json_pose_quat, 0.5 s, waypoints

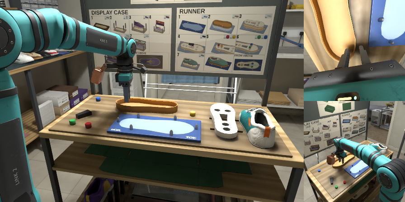R 564 -288 80, 0 0 -100, -99 17 0, 30. Camera -355 -292 423, 92 -11 -37, -12 -99 -1
{"arm": {"position": [0.564, -0.288, 0.080], "rotation": [0.001, 0.646, -0.763, 0.001], "gripper": 0.030}}

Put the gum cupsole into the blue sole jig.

{"arm": {"position": [0.548, -0.343, 0.068], "rotation": [0.001, 0.643, -0.766, 0.001]}}
